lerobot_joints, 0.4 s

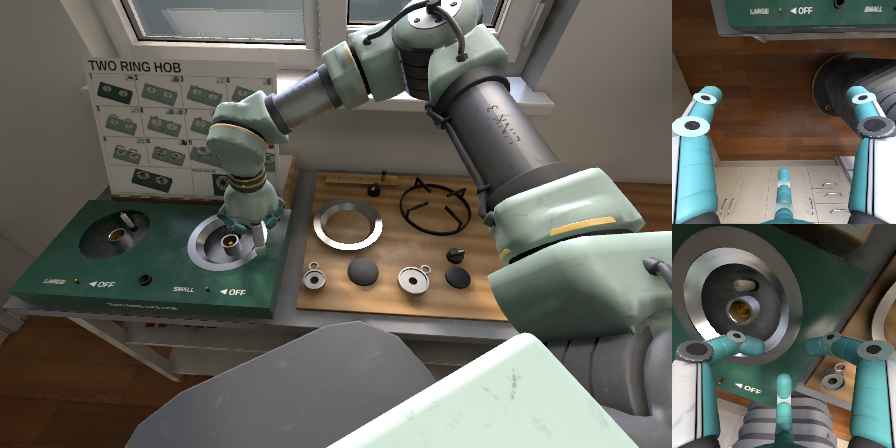R joints 107 18 -119 99 -98 70 3, 504 -48 92, 6 8 -100, -60 -79 -10, 46, tips 0 -31 132, 27 15 132, -27 15 132. L joints 125 64 -104 106 -117 129 -93, 419 370 286, 0 0 -100, 0 -100 0, 142, tips 0 82 147, 71 -41 147, -71 -41 147. Torso joints 306. Base. Head -25 49. Camera 96 -32 558, 59 -28 -75, -43 -90 0
{"right_j1.pos": 106.8, "right_j2.pos": 18.0, "right_j3.pos": -118.9, "right_j4.pos": 98.7, "right_j5.pos": -98.2, "right_j6.pos": 70.2, "right_j7.pos": 2.6, "right_grip.pos": 32, "right_thumb_x.pos": 0.0, "right_thumb_y.pos": -31.3, "right_thumb_z.pos": 132.5, "right_index_x.pos": 26.8, "right_index_y.pos": 15.2, "right_index_z.pos": 132.2, "right_middle_x.pos": -26.8, "right_middle_y.pos": 15.5, "right_middle_z.pos": 132.2, "left_j1.pos": 125.0, "left_j2.pos": 63.7, "left_j3.pos": -103.6, "left_j4.pos": 106.3, "left_j5.pos": -116.7, "left_j6.pos": 129.0, "left_j7.pos": -93.4, "left_grip.pos": 100, "left_thumb_x.pos": 0.0, "left_thumb_y.pos": 82.0, "left_thumb_z.pos": 146.6, "left_index_x.pos": 71.1, "left_index_y.pos": -41.0, "left_index_z.pos": 146.5, "left_middle_x.pos": -71.1, "left_middle_y.pos": -41.0, "left_middle_z.pos": 146.5, "t1.pos": 306.2, "forward.pos": 0.0, "left.pos": 0.0, "turn_left.pos": 0.0, "pan.pos": -25.4, "tilt.pos": 48.6}

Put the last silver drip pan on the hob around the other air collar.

{"right_j1.pos": 111.1, "right_j2.pos": 29.8, "right_j3.pos": -121.2, "right_j4.pos": 106.3, "right_j5.pos": -98.6, "right_j6.pos": 71.1, "right_j7.pos": -2.8, "right_grip.pos": 27, "right_thumb_x.pos": 0.0, "right_thumb_y.pos": -27.3, "right_thumb_z.pos": 132.5, "right_index_x.pos": 23.8, "right_index_y.pos": 13.2, "right_index_z.pos": 132.2, "right_middle_x.pos": -23.8, "right_middle_y.pos": 13.5, "right_middle_z.pos": 132.2, "left_j1.pos": 125.0, "left_j2.pos": 63.7, "left_j3.pos": -103.6, "left_j4.pos": 106.4, "left_j5.pos": -116.7, "left_j6.pos": 129.0, "left_j7.pos": -93.2, "left_grip.pos": 100, "left_thumb_x.pos": 0.0, "left_thumb_y.pos": 82.0, "left_thumb_z.pos": 146.6, "left_index_x.pos": 71.1, "left_index_y.pos": -41.0, "left_index_z.pos": 146.5, "left_middle_x.pos": -71.1, "left_middle_y.pos": -41.0, "left_middle_z.pos": 146.5, "t1.pos": 306.2, "forward.pos": -0.1, "left.pos": -0.1, "turn_left.pos": 0.0, "pan.pos": -25.4, "tilt.pos": 48.6}
